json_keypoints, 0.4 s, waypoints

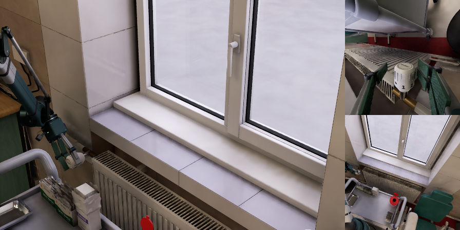R 764 484 813, 7 -61 -79, 0 79 -61, 99. Camera -235 -1253 2148, 60 64 -49, 72 -69 -1
{"arm": {"points": [755.9, 557.9, 907.4, 764.6, 437.6, 849.3, 764.1, 531.4, 776.4]}}

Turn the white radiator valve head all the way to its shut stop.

{"arm": {"points": [765.4, 562.7, 902.5, 774.0, 458.2, 832.1, 773.7, 520.4, 783.8]}}
